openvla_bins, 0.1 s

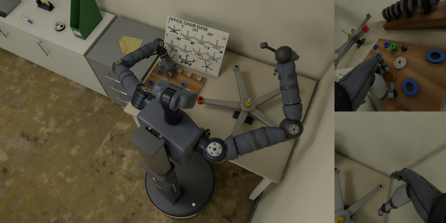R 566 -230 1357, 11 46 88, 65 -71 29, 96, tips 15 -12 123, 21 106 124, 4 106 125, -13 107 122, -28 104 102. L 9 -256 1865, 10 46 88, -54 -72 44, 20, tips 17 -22 106, 17 -71 107, 6 -43 74, -10 -40 66, -22 -39 59. Base. Camera 2300, -11 -46 -88

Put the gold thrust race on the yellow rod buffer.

128 128 128 128 128 128 255 128 128 128 128 128 128 128 128 128 128 128 128 128 128 128 128 129 130 128 128 128 55 128 128 128 128 128 128 128 128 128 128 128 128 128 128 128 128 128 128
